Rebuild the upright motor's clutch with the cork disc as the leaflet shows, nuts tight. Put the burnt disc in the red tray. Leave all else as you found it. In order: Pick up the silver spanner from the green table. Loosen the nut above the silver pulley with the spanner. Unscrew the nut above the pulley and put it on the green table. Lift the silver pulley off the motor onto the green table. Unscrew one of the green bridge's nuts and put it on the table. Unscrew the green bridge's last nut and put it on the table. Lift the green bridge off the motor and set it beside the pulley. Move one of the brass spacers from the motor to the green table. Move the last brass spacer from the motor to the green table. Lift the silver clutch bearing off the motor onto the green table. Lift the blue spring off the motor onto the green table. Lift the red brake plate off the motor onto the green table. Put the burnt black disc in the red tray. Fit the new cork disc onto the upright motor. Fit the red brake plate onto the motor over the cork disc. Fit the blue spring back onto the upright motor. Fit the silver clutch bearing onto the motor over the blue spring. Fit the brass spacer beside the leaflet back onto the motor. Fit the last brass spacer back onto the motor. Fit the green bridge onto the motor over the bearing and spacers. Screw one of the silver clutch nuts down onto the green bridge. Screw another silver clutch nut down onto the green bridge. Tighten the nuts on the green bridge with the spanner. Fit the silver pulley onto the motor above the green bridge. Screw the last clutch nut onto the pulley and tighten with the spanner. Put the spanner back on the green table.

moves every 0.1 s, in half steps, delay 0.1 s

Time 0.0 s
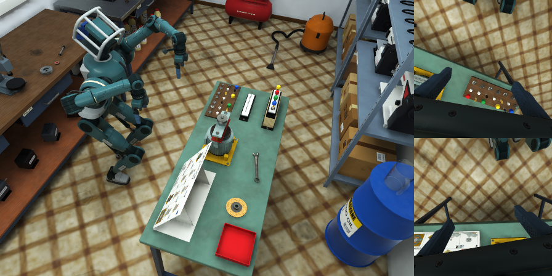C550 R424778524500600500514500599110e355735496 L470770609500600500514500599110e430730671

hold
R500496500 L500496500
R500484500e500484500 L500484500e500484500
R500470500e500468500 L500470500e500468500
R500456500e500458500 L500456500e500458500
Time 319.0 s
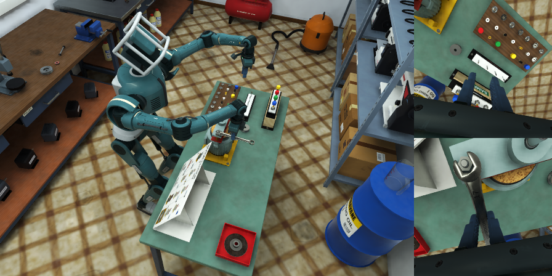C550 R545793498500600500543500590017e480736461 L564767601500600500492500600027e510738646

R488500473500534500500
R486500473500536500500
R482500475500536502500e484486477
R482500475500536502500e484488477
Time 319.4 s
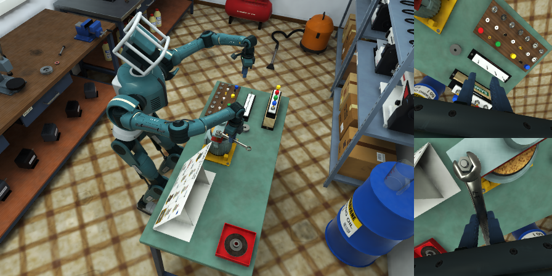C550 R543793494500600500561500579017e478735457 L564767601500600500492500600027e510738646

R480500476500536502500
R476500476500538502500
R474500478500538502500
R474500478500538502500
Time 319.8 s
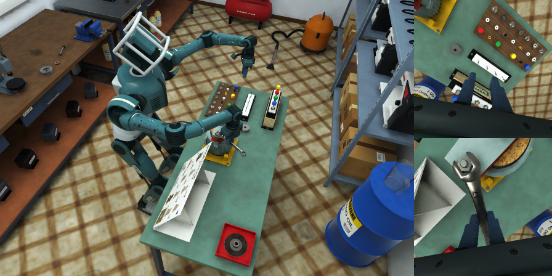C550 R539793490501600500579499561017e475733452 L565767601500600500492500600027e510738646

R472500480498538502500
R470500483498536502500
R479500488498526502500
hold
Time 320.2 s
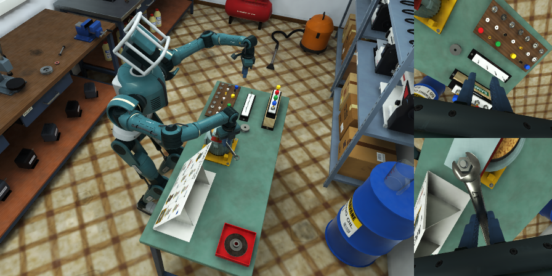C550 R535793487501600500591499541018e471732447 L565767601500600500492500600027e510738646

R492500495
hold
R494500497500502504500
R500500500500492504500
R508500501498482502500
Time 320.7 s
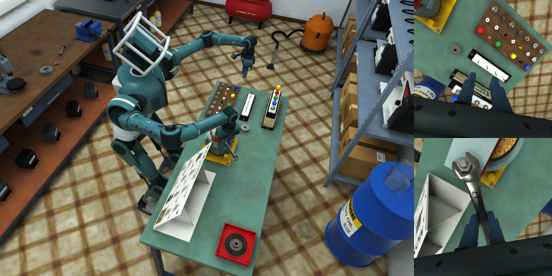C550 R535793487501600500591499541017e471732447 L564767601500600500492500600027e510738646

R516500497498484502500
R519500486500490500500
R522498478500496500500
R524494474
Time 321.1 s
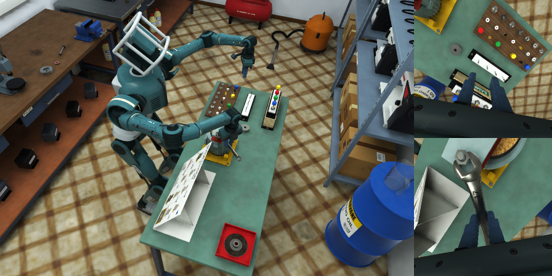C550 R539793484500600500588500547017e473733449 L564767601500600500492500600027e510738646

R522486478
R519476482500504500500
R508468497500524498500
R497464512500548498500
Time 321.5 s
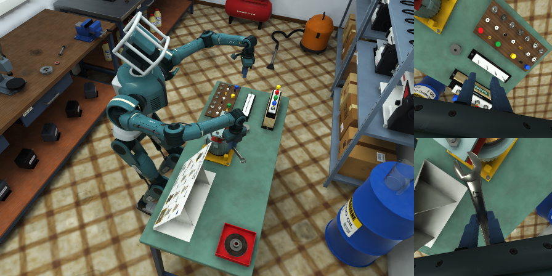C550 R542789481500600500589500545017e474733451 L564767601500600500492500600027e510738646

R490454529500574500500e497464514
R486444543500592502500e500456522
R482440566500600502500e501454530
R477444582500602500500e503454538
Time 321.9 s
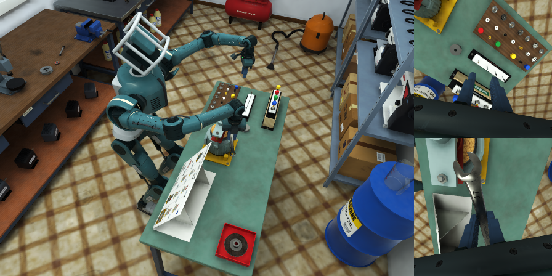C550 R540779488500600500599500488017e473726453 L564767601500600500492500600027e510738646

R477460586500600500500e506458544
R480472588500602502500
R481484586500602502500
R481490580500602500500
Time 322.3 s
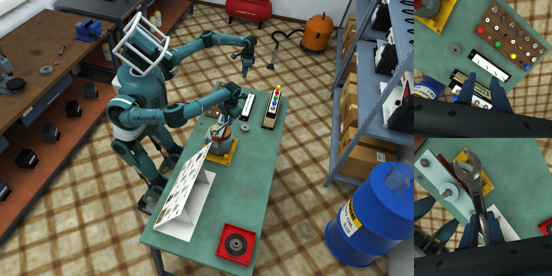C550 R535770510500600500557500418017e475716465 L564767601500600500492500600027e510738646

R478492574500598500500
R476494566500590500500
R478496552500570500500
R485498535500548500500
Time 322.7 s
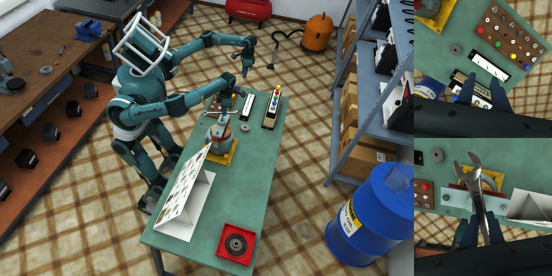C550 R531769523500600500502500400017e475712472 L564767601500600500492500600027e510738646

R493500517500526500500
hold
R500498500
hold
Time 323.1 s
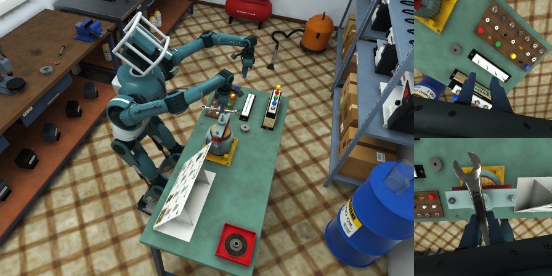C550 R530769526500600500485500401017e475710475 L564767601500600500492500600027e510738646

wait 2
B499502500
B496507500
B493515500
B490523500
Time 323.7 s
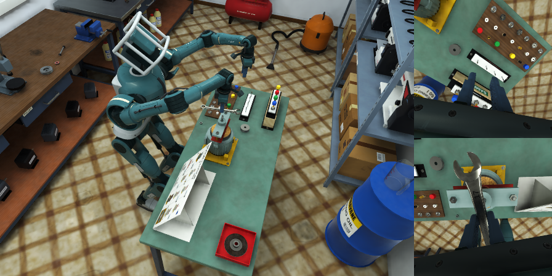C550 R529769528500600500486500401017e475710476 L564767603500600500492500600027e510738648

B488529501
B487531501
B486531500
B487529500
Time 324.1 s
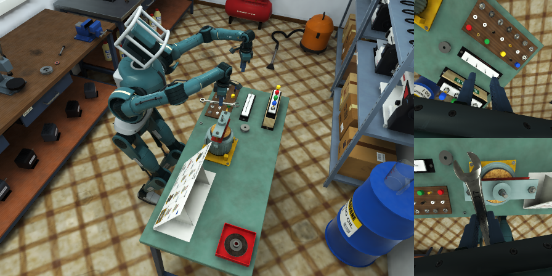C550 R528769543500600500486500401017e473710492 L563767619500600500492500600027e509738664

B489526500
B492519500
B495512500
hold
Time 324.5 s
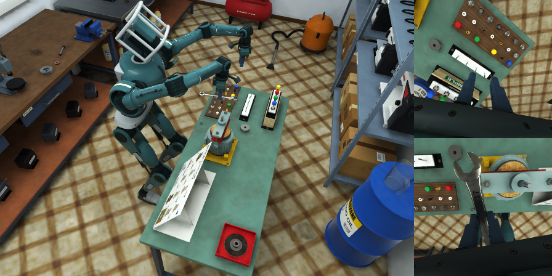C550 R528769553500600499486499401017e473710501 L562767628500600500492500600027e508738672

hold
hold
hold
hold
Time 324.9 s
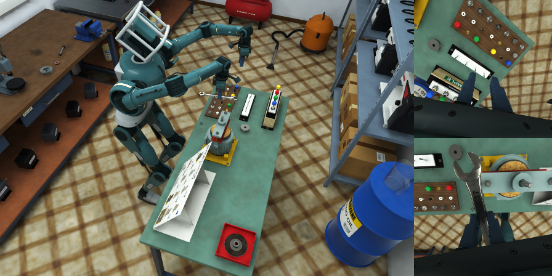C550 R528769553500600500486500401017e473710502 L562767628500600500492500600027e508738673

hold
hold
R500514500
R500528500
R500532500
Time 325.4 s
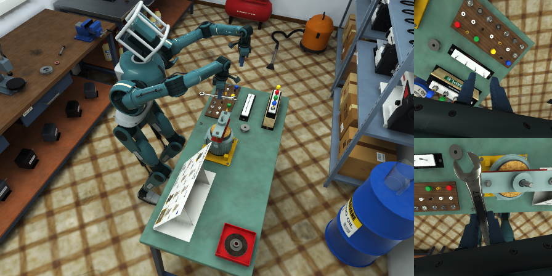C550 R528770553500600500486500401017e473710502 L562767628500600500492500600027e508738673

R500526500
R500514500
hold
hold
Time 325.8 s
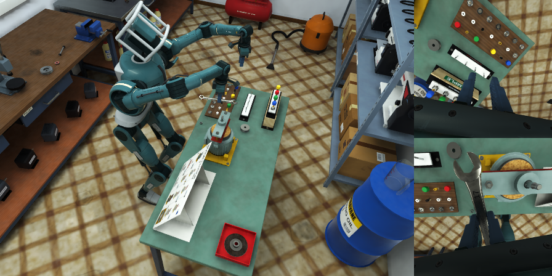C550 R528776553500600500486500401017e474712501 L562767628500600500492500600027e508738673

R479510494
R457522488
R444530483
R440532481502502502500
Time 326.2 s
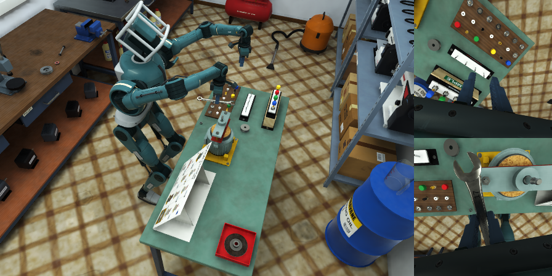C550 R523778552500600499486500401017e473711498 L562767628500600500492500600027e508738673

R442534481
R446534483500502502500
R461540487
R481540494
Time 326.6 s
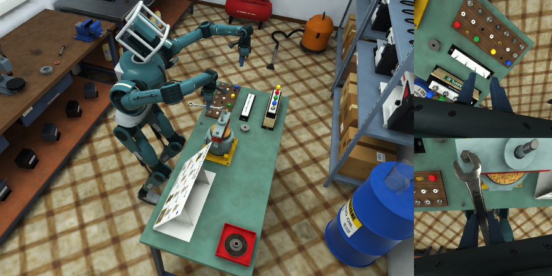C550 R511786548500600500485500401017e468711490 L562767628500600500492500600027e508738673

R504528500500500500500
R516514503
R514504503
hold
